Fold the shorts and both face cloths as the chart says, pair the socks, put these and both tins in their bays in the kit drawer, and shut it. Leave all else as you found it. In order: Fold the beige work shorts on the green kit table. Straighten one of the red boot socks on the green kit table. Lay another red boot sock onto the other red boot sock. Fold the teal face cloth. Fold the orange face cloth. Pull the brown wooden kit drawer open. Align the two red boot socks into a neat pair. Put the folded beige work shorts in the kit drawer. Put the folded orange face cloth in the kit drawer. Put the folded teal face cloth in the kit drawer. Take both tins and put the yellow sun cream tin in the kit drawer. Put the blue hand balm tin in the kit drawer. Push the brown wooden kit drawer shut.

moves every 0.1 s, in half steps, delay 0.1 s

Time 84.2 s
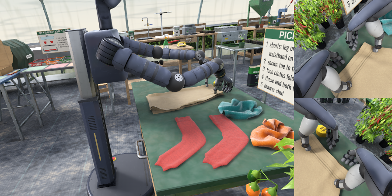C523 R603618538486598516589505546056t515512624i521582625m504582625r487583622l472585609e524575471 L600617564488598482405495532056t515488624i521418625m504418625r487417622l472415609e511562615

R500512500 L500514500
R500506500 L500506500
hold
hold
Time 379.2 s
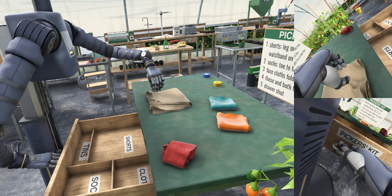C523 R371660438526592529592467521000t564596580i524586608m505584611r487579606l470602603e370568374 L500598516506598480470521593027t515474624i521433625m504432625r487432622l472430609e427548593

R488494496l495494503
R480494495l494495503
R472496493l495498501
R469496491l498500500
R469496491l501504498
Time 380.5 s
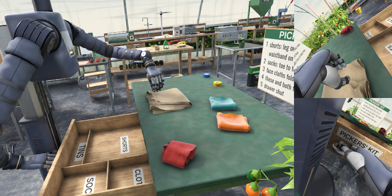C523 R365660437527592529592467521000t564596580i524587607m505584611r487579606l470607600e367568376 L500598516506598480470521593027t515474624i521433625m504432625r487432622l472430609e427548593

R468494493l498498502
R477494493l499499501
Rl500497502
Rl500496502
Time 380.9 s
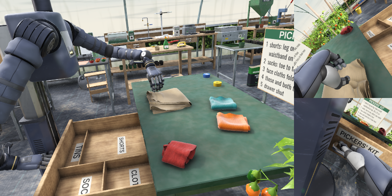C523 R361660436527592529592467521000t564596580i524587608m505584611r487579606l467605602e365568378 L500598517506598480470521593027t515474624i521433625m504432625r487432622l472430609e427548593

R487494496
Rl500498501
R488498496503502495500l500501500
R492500498504502493500l500503499
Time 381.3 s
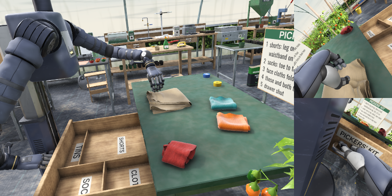C523 R361660436527592528592467522000t564596580i524586608m505584611r487579606l467603603e366568377 L500598517506598480470521593027t515474624i521433625m504432625r487432622l472430609e427548593

R498502499504504488500l500504498
R504502500504506484500l500503498
R510502503503506481500l500501499
R514502503502506479500l500501500
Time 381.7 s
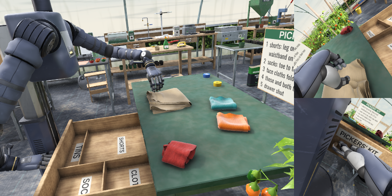C523 R362660436533590528590461519000t564596580i524585607m505584611r487579606l468605601e364570381 L499598516506598480470521593027t515474624i521433625m504432625r487432622l472430609e427548593

R517502502502506479500
R519500503501504480500l500501500
R518500504500504482500l498505497
R518502504500504482500l497511493
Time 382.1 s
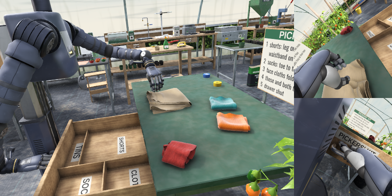C523 R365661437547584527584448515000t564596580i523581605m505584611r487579606l469599605e362573389 L499597516507598480470521593027t515474624i521433625m504432625r487432622l472430609e426548593

R514500503499502484500l497512493
R513498502499500488500
R510490503l499511494
R508482502l500510494
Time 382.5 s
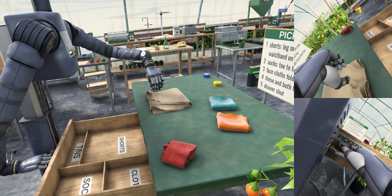C523 R367660437557578526578439513000t564596580i523581605m505584611r487579606l467600604e360576397 L499597516507598480470521593027t515474624i521433625m504432625r487432622l472430609e426548593

R507476499l502510494
R509474500l502512492
R508478502
R508484502l500511492
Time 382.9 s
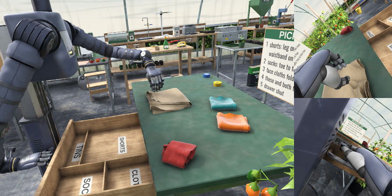C523 R367655437557578525578439512000t564596580i523581605m505584611r487579606l469604602e360573391 L499597516507598480470521593027t515474624i521433625m504432625r487432622l472430609e427548593

R508490502l498508494
Rl496505497
Rl495501500
Rl494496503
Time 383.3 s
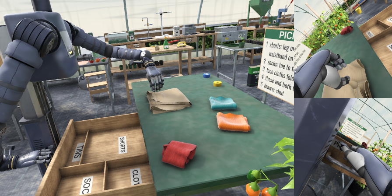C523 R367653437558578526578438512000t564596580i523581605m505584611r487579606l468608600e360572389 L499597516507598480470521593027t515474624i521433625m504432625r487432622l472430609e427548593

R507500499l495493504
R500496496
R489486490500498504500l500495503
R477472484501496507500l504499501
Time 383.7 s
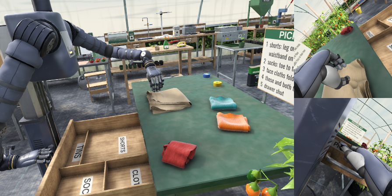C523 R367652437558578525577438513000t564596580i523581605m505584611r487579606l463602604e361572388 L499597516507598480470521593027t515474624i521433625m504432625r487432622l472430609e427548593

R473462478500496509500l504503498
R483452471500498509500l503504498
R496444469499498511500l501504498
R509440464499496511500
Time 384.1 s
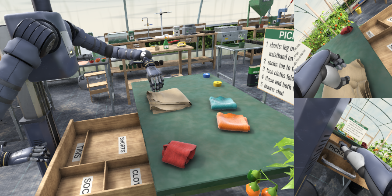C523 R362644432552581526581443515000t564596580i523581605m505584611r487579606l468601604e361566378 L499597516507598480470521593027t515474624i521433625m504432625r487432622l472430609e427548593

R515436461499496511500
R521438463499498511500
R522442469499498511500
R527452478497498510500
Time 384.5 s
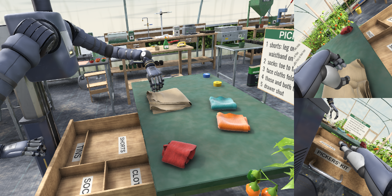C523 R365631424544586526585451517000t564596580i523581605m505584611r487579606l468604602e368555362 L499597516507598480470521593027t515474624i521433625m504432625r487432622l472430609e427548593

R529464488497500510500
R535472497496502509500
R541476503494504508500
R550480503494506508500
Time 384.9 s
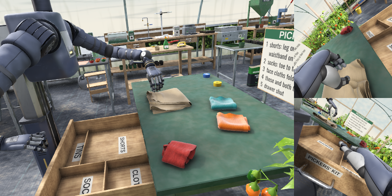C523 R371622421537590524589459519000t564596580i523581605m505584611r487579606l468604602e375547354 L499597516507598480470521593027t515474624i521433625m504432625r487432622l472430609e427548593

R559482503494508508500
R567484505494508508500
R571486506494506508500
R572490507492506507500
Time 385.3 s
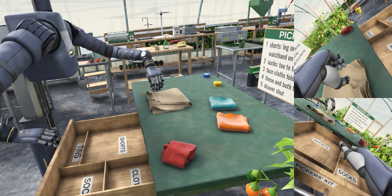C523 R384619422531593517593466516000t564596580i523581605m505584611r487579606l468604602e381543349 L499597516507598480470521593027t515474624i521433625m504432625r487432622l472430609e427548593

R571492506494504508500
R557496506496504504500
R540498505496504503500
R519498503
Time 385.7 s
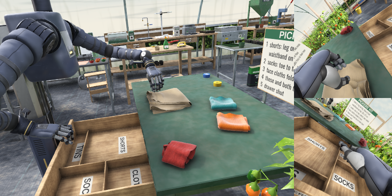C523 R398617423527596512595472514000t564596580i523581605m505584611r487579606l468604602e387541347 L499597516507598480470521593027t515474624i521433625m504432625r487432622l472430609e426548593

hold
R500500500
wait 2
Rt507491505i499502506m500501501
Rt512464523i499510516m500506506r500503504
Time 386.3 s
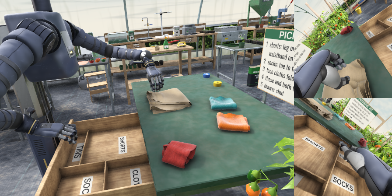C523 R401617423526596511595473514000t564596580i523581605m505584611r487579606l468604602e388541347 L499597516507598480470521593027t515474624i521433625m504432625r487432622l472430609e427548593

Rt496433539i499523516m500512510r500512511l501500500
Rt458413538i499522510m499517511r500521514l503500500
Rt445428522i499510504m499515508r501519510l504500500
Rt455457504i499499502r501515504
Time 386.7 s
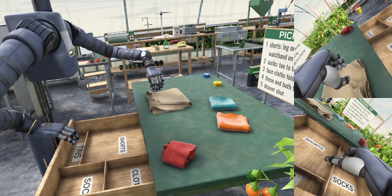C523 R401617423526596511595472514053t563532619i522604623m505597622r487592618l469604602e388541347 L499597516507598480470521593027t515474624i521433625m504432625r487432622l472430609e427548593

Rt482483497i499499500m500504501
Rt491492498m500501500r500503500
Rl501500500
Ri500500501l501499501
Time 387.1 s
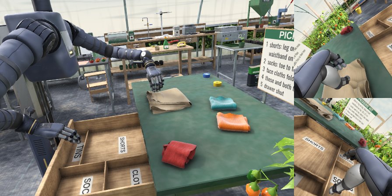C523 R401617423526596511595472513096t519490624i521605624m504606625r488607622l472604602e388541347 L499597516507598480470521593027t515474624i521433625m504432625r487432622l472430609e427548593

Ri500498501
Rt499500500i500499501l500501500
Ri500501500
hold
